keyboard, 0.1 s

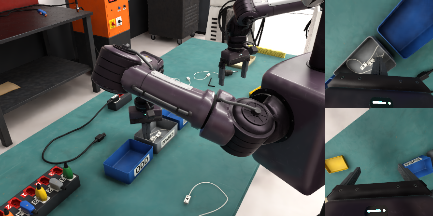R 272 517 1078, 0 100 0, -83 0 -55, 110. L -66 648 878, 1 100 -1, -98 1 -17, 0. Base. Camera 685, -1 52 86, 100 1 0

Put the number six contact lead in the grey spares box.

L> a2 f2
